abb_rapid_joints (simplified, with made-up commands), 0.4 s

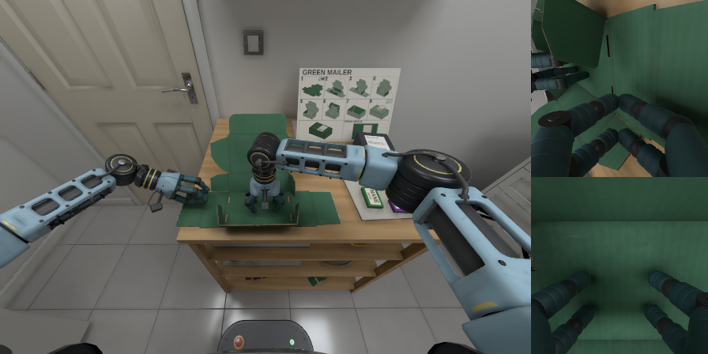R joints 84 15 -93 87 -96 86 161, 460 3 17, 1 0 -100, -2 100 0, 50, tips 19 -33 131, 19 33 131, -19 32 131, -19 -32 131. L joints 50 66 -61 93 -51 63 94, 481 199 41, 6 -82 -57, 7 57 -82, 0, tips 19 5 131, 19 -8 130, -19 -8 130, -19 6 130. Torso joints 662. Base. Head 0 47. Camera 131 2 502, 68 0 -73, 0 -100 0
T_ROB_R: MoveAbsJ [84.4,14.9,-92.5,87.3,-95.5,85.7,161.4], v10, fine, tool0;
T_ROB_R: g_MoveTo 50.4;
T_ROB_R: Set_thumb [18.6,-33.2,131.0];
T_ROB_R: Set_index [18.6,33.4,130.9];
T_ROB_R: Set_middle [-18.6,32.4,131.0];
T_ROB_R: Set_ring [-18.6,-32.4,131.1];
T_ROB_L: MoveAbsJ [49.6,65.9,-60.7,93.0,-51.2,62.6,94.1], v10, fine, tool0;
T_ROB_L: g_MoveTo 0.0;
T_ROB_L: Set_thumb [18.7,5.4,130.5];
T_ROB_L: Set_index [18.6,-7.7,130.4];
T_ROB_L: Set_middle [-18.6,-7.9,129.8];
T_ROB_L: Set_ring [-18.6,5.6,130.1];
Set_torso [662.3];
Set_base [0.0,0.0,0.0];
Set_head [-0.1,47.0];

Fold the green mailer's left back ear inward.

T_ROB_R: MoveAbsJ [83.8,14.9,-93.0,87.0,-96.0,85.1,161.3], v10, fine, tool0;
T_ROB_R: g_MoveTo 46.4;
T_ROB_R: Set_thumb [17.6,-31.2,131.0];
T_ROB_R: Set_index [18.6,31.5,131.7];
T_ROB_R: Set_middle [-18.6,33.1,131.4];
T_ROB_R: Set_ring [-18.6,-35.4,131.1];
T_ROB_L: MoveAbsJ [56.2,52.7,-59.4,68.7,-53.6,70.3,83.4], v300, fine, tool0;
T_ROB_L: Set_thumb [18.8,3.5,129.7];
T_ROB_L: Set_index [18.6,-4.6,129.2];
T_ROB_L: Set_middle [-18.6,-6.1,128.8];
T_ROB_L: Set_ring [-18.6,3.6,129.0];
Set_head [0.0,47.0];
